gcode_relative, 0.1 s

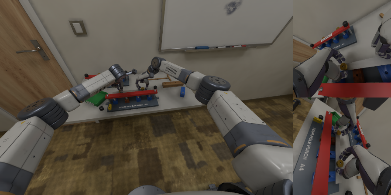R 716 -78 57, 0 -1 -100, 43 90 -1, 34, tips 16 22 124, 24 72 125, 6 71 125, -10 40 62, -22 40 56. L 716 82 56, 0 0 -100, -95 -32 0, 34, tips 14 -22 124, 24 -71 125, 6 -71 125, -10 -41 62, -22 -40 56. Base. Head -9 44. Camera 132 -13 518, 71 -12 -69, -16 -99 0

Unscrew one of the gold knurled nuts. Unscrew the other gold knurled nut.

T1 G91 G1 X0.0 Y0.0 Z0.0 A0.1 B0.1 C-7.6 S34.4
T2 G91 G1 X-0.9 Y-0.2 Z-0.1 A0.2 B0.0 C-7.8 S34.4
